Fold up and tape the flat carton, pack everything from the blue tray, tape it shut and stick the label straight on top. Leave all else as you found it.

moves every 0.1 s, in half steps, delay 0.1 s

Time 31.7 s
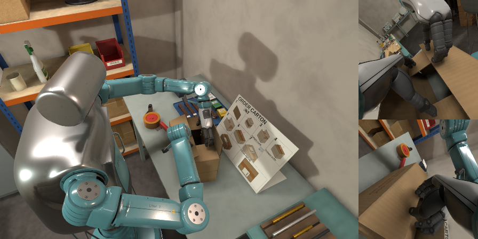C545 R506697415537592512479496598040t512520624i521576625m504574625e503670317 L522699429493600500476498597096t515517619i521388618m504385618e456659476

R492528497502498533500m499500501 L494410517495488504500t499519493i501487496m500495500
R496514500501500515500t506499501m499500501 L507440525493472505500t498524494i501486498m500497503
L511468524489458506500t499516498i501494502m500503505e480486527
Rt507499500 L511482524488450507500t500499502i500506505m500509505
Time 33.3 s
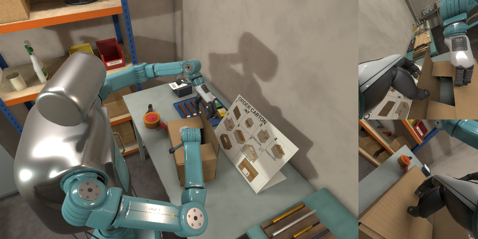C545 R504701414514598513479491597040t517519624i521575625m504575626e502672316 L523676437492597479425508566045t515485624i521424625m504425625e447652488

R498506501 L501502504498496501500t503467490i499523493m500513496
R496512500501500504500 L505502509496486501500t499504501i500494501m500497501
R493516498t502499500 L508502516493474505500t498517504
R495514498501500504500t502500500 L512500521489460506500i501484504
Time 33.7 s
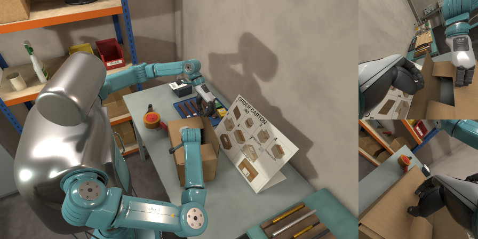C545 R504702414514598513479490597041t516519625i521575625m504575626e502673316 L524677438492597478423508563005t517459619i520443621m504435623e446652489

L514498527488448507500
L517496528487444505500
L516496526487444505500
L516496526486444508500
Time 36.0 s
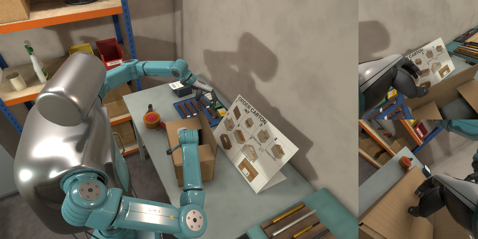C545 R501702414513598513479490597040t515520625i521575625m504575626e501674315 L528676448512590458402504480038t515480624i521427625m504427625e435652496

L503546501t500497500i500503500m500502500
R497510499503498501500t505498500 L500526500t500495500i500505500m500504500
Li500505500m500504500
R497510499501500502500t505497500 L500502500t500496500i500505500m500504500
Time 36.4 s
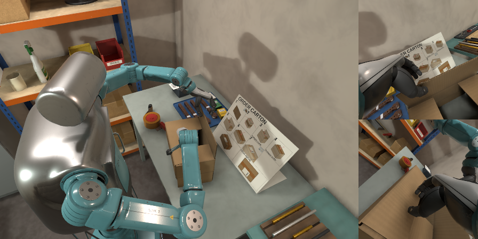C545 R501702414513598513478490597040t516520624i521575625m504575626e501674315 L528686448512590458402504479033t515478624i521429625m504429625e433656496

Lt500497500i500505500m500504500
Lt500499500i500505500m500504500
Lt500502500i500505500m500504500
Rt504497501 Li500505500m500504500
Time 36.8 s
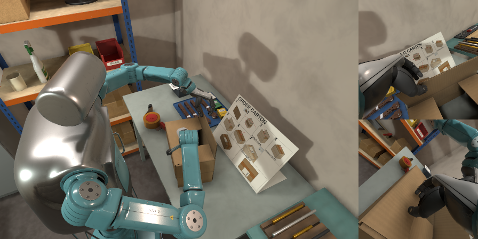C545 R501702414513598513478490597040t516520624i521575625m504575626e501674315 L527686448512590458402504479025t515475624i521436625m504434625e433656496

Lt500501500i500505500m500504500
Li500505500m500504500
Rt504496501 Li500505500m500504500
Li500506500m500504500
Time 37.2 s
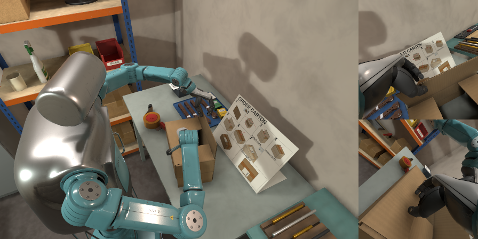C545 R501702414513598513478490597040t516520624i521575625m504575626e501674315 L528686448512590458402504479021t515476624i521442626m504439625e433656496

Li500506500m500504500
Li500505500m500504500
Lm500505500
Lm500505500
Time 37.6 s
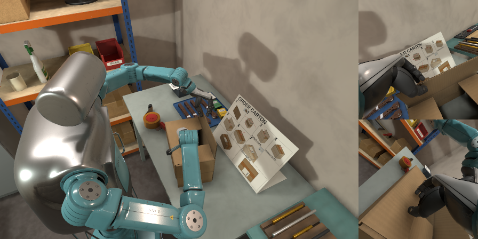C545 R501702414513598513478490597040t516520624i521575625m504575626e501674315 L528686448512590458402504479015t515476624i521448626m504444625e433656496

Lm500505500
Lt501488498i499506497m500502499
Rt503496501 Lt500495500i500500499m500501500
Lt500494499i500502499m500501499
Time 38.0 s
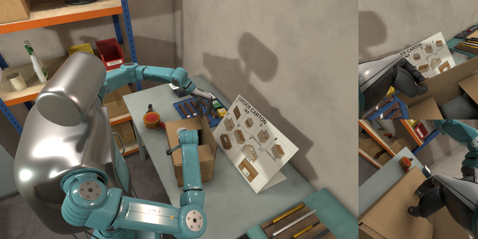C545 R501702414513598513478490597040t516520624i521575625m504575626e501674315 L528686448512590458402504479009t515475624i521452625m504449625e433656496

Rt504495501 Lt502483495i499509496m500506497
Lt504469488i498520491m500510495
Rt504495500 Lt504465484i497522488m501511494
Li498522487m501507496
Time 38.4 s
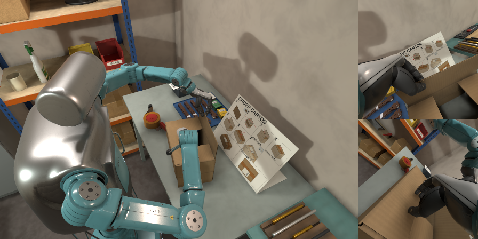C545 R501702414513598513478490597040t514520625i521575625m504575626e501674315 L527686448512590458402504479000t515468623i520455624m504454623e433656496

Lt504464483i497524486m502510496
Rt505495501 L496500500501500497500
L487502499503500490500m501510495
L477504496504500481500
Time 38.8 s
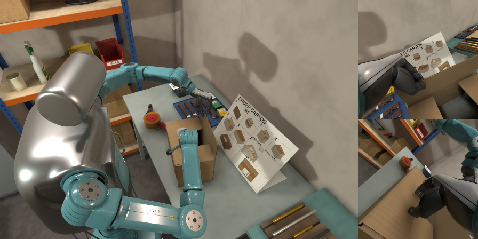C545 R501702414513598514478490597040t514519624i521575625m504575626e501674315 L527686448513590458402504479000t515468623i521456623m504455624e433656496

L470508494505500473500
L466512494507500467500
L460518491508502465500
L460526491507502463500
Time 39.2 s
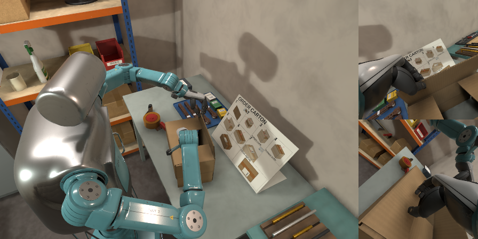C545 R501702414513598514478490597040t515520624i521575625m504575626e501674315 L522686447530588462405523479000t516467623i521456624m505455624e423659499

L462532491507500463500
L462538491507500467500
L467544491506500470500
L473548491505500474500
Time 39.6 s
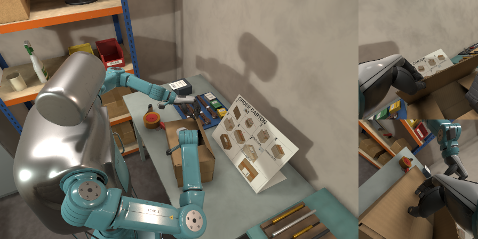C545 R501702414513598514478490597040t516519624i521575625m504575626e501674315 L515688446553578467415549482000t516467623i521455624m505454624e410666500

L478548493506500481500t503472489i497518490m500508495
L485538493500500496500t501490497i499506497m500503498
L488528492498500511500t500500499i500499500m499500500e500492504
L491522493495500526500t501500499i500497501m500499500
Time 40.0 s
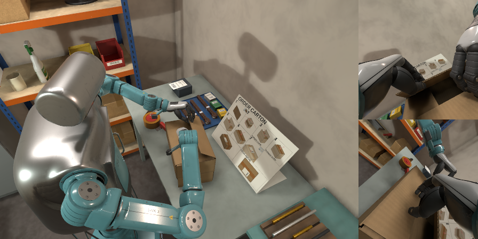C545 R501702414514598514478490597041t514519624i521575625m504575626e501674315 L510693445563571469423562484000t515468624i521456623m506454624e401673497

L492522495493500537500
Rt504496500 L490524495490500542500t502499500i500498501m500501499
L490526495490500542500t501502500i500494501m500498499
L490530495491500544500t501506500i500482501m499489499
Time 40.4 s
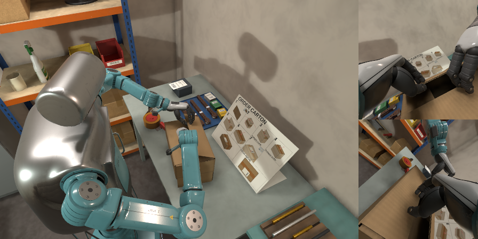C545 R501702414513598513478490597041t516519624i521575625m504575626e501674315 L508696444547581466412544481008t514473624i521453625m506446626e405666500

Rt503496501 L492532497490500547500t502499499i500487501m499494498
L497532497490500547500t502502500i500486500m498490499
L499530498492500541500t501507500i500488499m498486499
Rt502495501 L500522500495500527500t500510500i500487499m498481499
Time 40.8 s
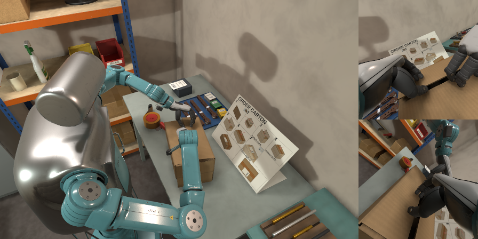C545 R501702413513598513478490597040t516519624i521575625m504575626e501674315 L506700443522589460403515479024t516476624i521438626m505436624e412662501

L501514502t499506500m498482501
Lt499501500m499485502
L500508500499500503500t499498500m499490502
Lt500497500m500492503
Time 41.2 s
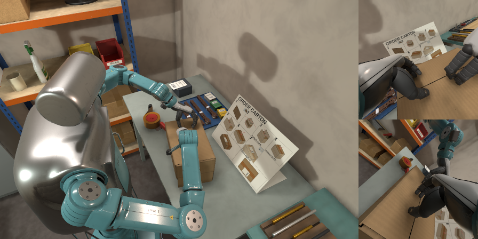C545 R501702414513598513478490597041t514519624i521575625m504575626e501674315 L505702443512590458402504479046t515485624i521425625m503423621e415662501

Lm500494503
R497490499 L501488502m500495504
R499452498t505496501 L502450499m500495505
R500422500t504497500 L502424499m500498504e511466507
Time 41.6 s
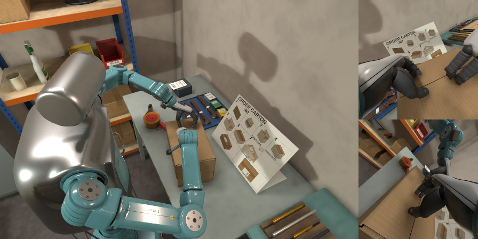C545 R501702413513598513478490597042t515518625i521575625m504575626e501673315 L505701443512590458402503479045t515482624i521425625m504419624e415661501

R498418501t502499500 L499420498m500502502e511464507
R498434501t499502500 L498436501t500498500i500501500m500499499
R500458500t497504500 L500460500t500492499i500505499m500503498
R500480500 L500480500t500491499i500506499m500504498
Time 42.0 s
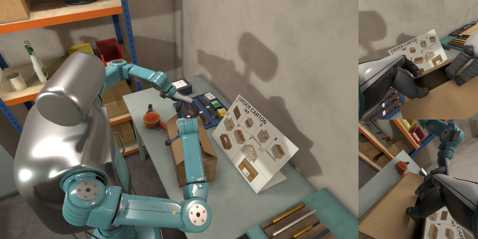C545 R501686413513598514478489597044t519515625i521575625m504575626e505666317 L505686443511590458402503479045t515481624i521425625m504417627e417655502

R500492500t498502499 Lt500502500i500498500m500506499
L500498500t500506501i500496501m500505500
Lm500504500
Rt499500500
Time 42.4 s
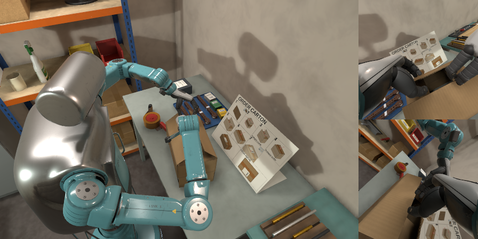C545 R501683413513598514478489597041t516519624i521575625m504575626e505664317 L505683443511590458402503479040t515479624i521426625m504422625e418654502

R500502500
Rt515505501i501511500m500505501
Rt540527493i502532496m500526503
Rt551548477i504554483m500549497
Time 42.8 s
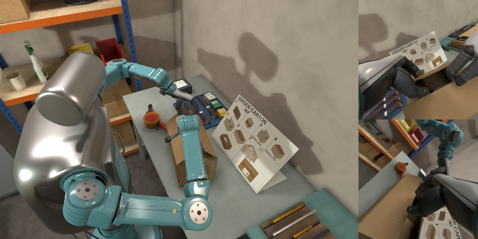C545 R501683413512598514478489597043t524521625i521581626m504578626e505664317 L505683443511590458402503479042t515481624i521425625m504424625e418654502

Rt536563461i504550477m500563482
Rt501563455i503531481m501552473
Rt487540470i502513490
Rt491514489i501507493m501507493
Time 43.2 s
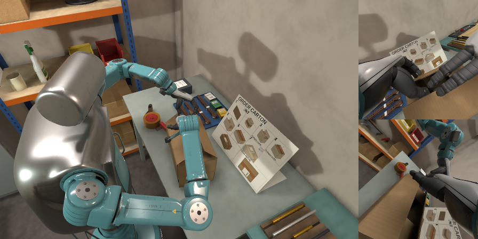C545 R501684413512598514478489597033t569594580i526637604m504648608e505664317 L505683443511590458402503479042t515481624i521425625m504424625e418654502

Rt498502499i500496502m500496504
Rt502498501i498473511m500478514
Rt502497503i497452509m500454514
Rt502496503i498453500m500445503
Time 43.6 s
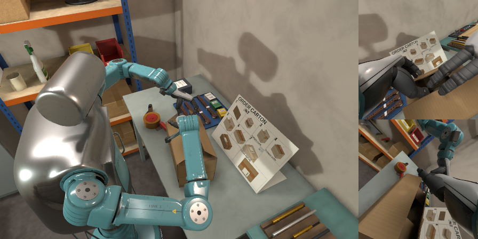C545 R501684413512598514478489597014t562600576i525621611m505636615e505665317 L505683443511590458402503479042t515481624i521425625m504424625e418654502

Rt502497502i499469492m500458493
hold
Rt501499501m500493496
hold
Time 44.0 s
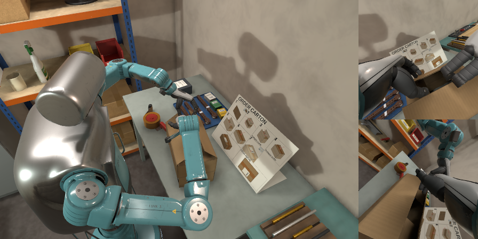C545 R501684413512598514478489597000t564596579i523581605m505585612e505665317 L505683443511590458402503479042t515481624i521425625m504424625e418654502

R501500497504502500500 L499500498502504499500t500503500i500497500m500498500
R508500486519512499500 L498498488508524493500t500508500i500492500m500492500
R515498471535524497500 L498494477515544484500t500513500i500487500m500487500
R513494461548526497500 L496494472517552478500t500517500i500484500m500484500
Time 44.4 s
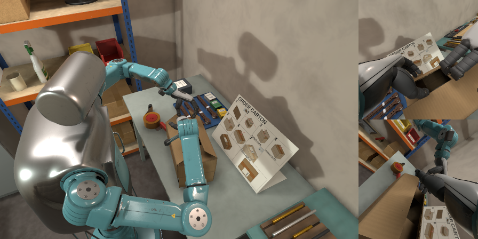C545 R502683412514597522484481597000t565596579i523580605m505584611e504667314 L505683442510591460401507491052t515486624i521420625m504419625e418654502

R509490460552522495500 L496494472519554476500t500518500i500483500m500483500
R507488463554518495500 L495496474519554476500t500518499i500486500m500483500
R509488462555514492500 L492498473519554476500t500517496i500483496m500482497
R510492458556510489500 L489502472519556478500t500517493i500483492m500482493
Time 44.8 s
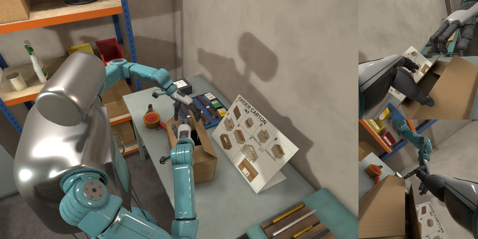C545 R504680405522582553497446584000t565596579i523580605m505584611e494679295 L504682436512594469407522531096t515509624i521398625m504398626e418654502

R508492454556510489500 L487506471520556480500t501516491i500483489m500483490
R509490452555508494500 L483506472518556480500t501514491i500484490m500487491
R511488451556506500500 L481506473516556481500t499509494i500488491
R518484451553504510500 L480506475516558481500t498504497i500496496
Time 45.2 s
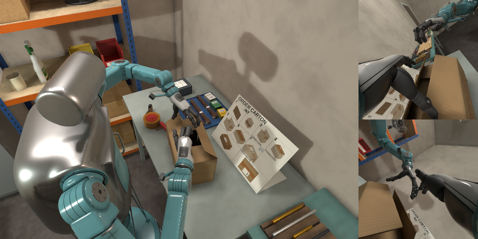C545 R506677396530554579498418557000t565596579i523580605m505584611e478687278 L501683430516596476432528567096t516528614i521378615m504378615e420655501

R523482453549502522500 L478506476514558482500
R527480453546496532500 L475504479513558482500t500501499i500501500
R532476454544492537500 L474502482513560484500e526504490
R532474456540490538500 L473500485511560485500e526502490
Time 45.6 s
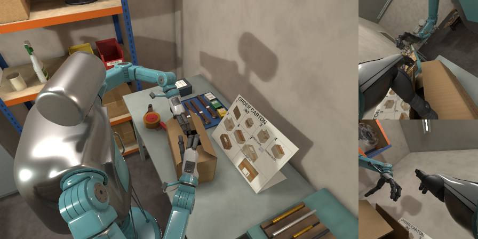C545 R510672387523528593514404525000t565596579i523580605m505584611e474684269 L496684426519596479469526592096t514530612i521377613m504376614e424657499

R530472456536488540500 L472500487509560484500e525504488
R527468460533486543500 L470500490507560485500e525506488
R529464463532488546500 L469500492506560487500
R532462466532492546500 L470500494504560488500
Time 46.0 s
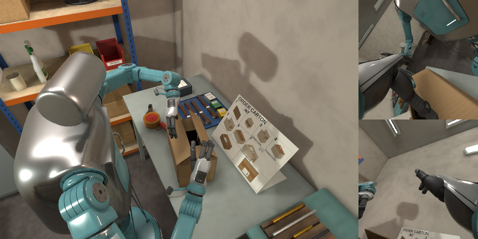C545 R516664378508507599542409503000t565596579i523580605m505584611e475679266 L490684423520595476514521597096t515531612i521376612m504376614e429658497

R533460468532494546500 L471502496503560486500
R532460473530498546500 L469504497501562487500
R531462475529500549500 L470504501500562489500
R533464479527498550500 L473502502500560489500
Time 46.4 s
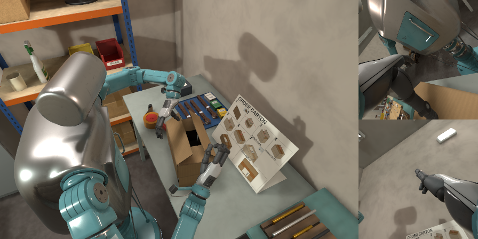C545 R523655371506487599570430486000t565596579i523580605m505584611e474679265 L483684422517593469557516581096t515531612i521376612m504376614e435660494

R535464480527496550500 L473504502498560490500e531500480
R540460481529494547500 L473504502498562490500e531498480
R544456481529492547500 L473504502499562492500e529498480
R549454483530490546500 L474504504497560493500e530498478
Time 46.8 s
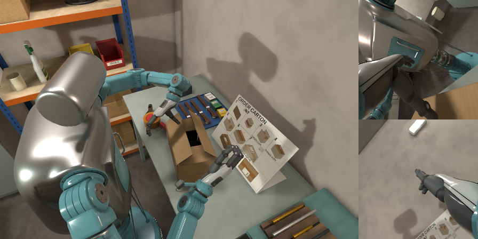C545 R531646367510470595590462479000t565596579i523580605m505584611e472681265 L477685422509592462587511548096t515531612i521376612m504376614e441660490

R548458486529490542500 L476502505498556494500e527484486
R531474491519494527500 L484502504499536496500e517482494
R511490496 Le507490497
L497500499500502500500
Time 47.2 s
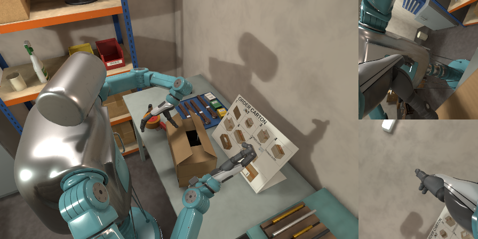C545 R539639364513457589597489480000t565596579i523580605m505584611e476678266 L473685423500591459598508517096t515531612i521376612m504376614e446658487

L500500500
hold
B501503501
B502511503
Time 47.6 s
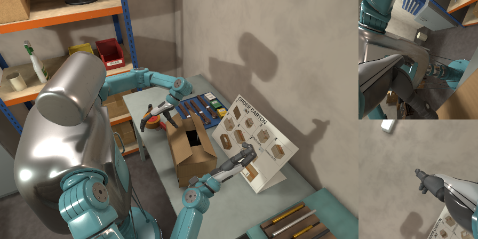C545 R539639364513457589597489480000t565596579i523580605m505584611e477678266 L472685423499591459598508517096t515531612i521376612m504376614e446658487

B504522506
B506534509
B507544512
B509552514
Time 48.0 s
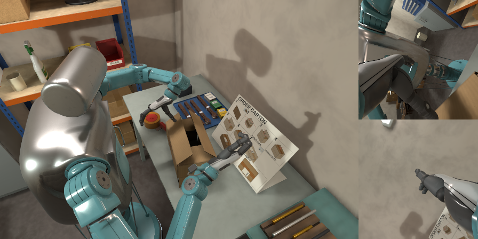C545 R538639378512457590598489482000t565596579i523580605m505584611e477678276 L470685435500591459598508519096t515531612i521376612m504376614e443658496

B510558516
B510562517
B510563518
B510561517
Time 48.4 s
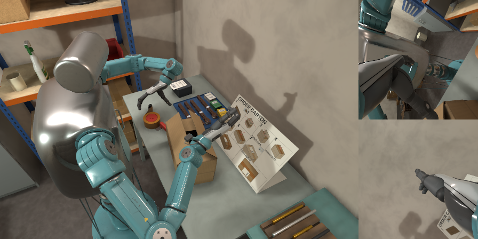C545 R534639412507457590599489487000t565596579i523580605m505584611e478678305 L463685465502591459597508524096t515531612i521376612m504376614e434658523

B510558516
B509552514
B508544512
B506535510
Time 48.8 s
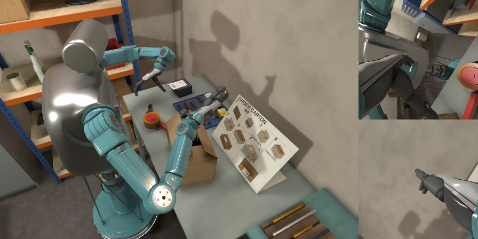C545 R528639443503457590599489492000t565596579i523580605m505584611e478678335 L455686493504591459596508528096t515531612i521376612m504376614e423658551

B504525507
B502513504
hold
R502502495501500502500
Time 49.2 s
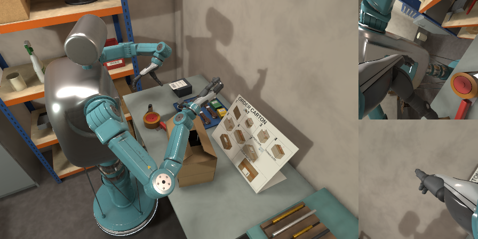C545 R526639455501457590599489494000t565596579i523580605m505584611e477678348 L452686504505591459595508530096t515531612i521376612m504376614e417658563

hold
hold
hold
hold
